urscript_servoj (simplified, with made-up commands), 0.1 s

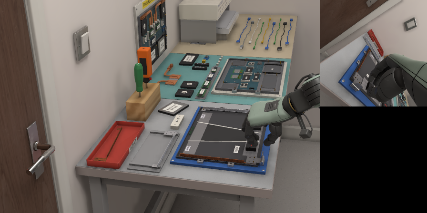R joints -33 -6 102 -49 -91 50, 454 47 65, -10 -43 -90, 89 -44 11, 13, tips 20 40 149, 31 72 150, 9 73 150, -13 49 80. Torso joints 827. Base. Camera 883 1237 753, -11 -90 -42, -99 14 -5
servoj([-0.5820, -0.1111, 1.7769, -0.8585, -1.5905, 0.8646])
rq_move(226)
set_thumb([0.020, 0.040, 0.149])
set_index([0.031, 0.072, 0.150])
set_middle([0.009, 0.073, 0.150])
set_ring([-0.013, 0.049, 0.080])
set_torso([0.827])
set_base([0.000, 0.000, 0.0000])

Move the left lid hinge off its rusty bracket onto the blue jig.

servoj([-0.6072, -0.1035, 1.7663, -0.8454, -1.5811, 0.8624])
set_index([0.030, 0.072, 0.149])
set_middle([0.008, 0.073, 0.150])
set_base([0.000, 0.000, -0.0002])
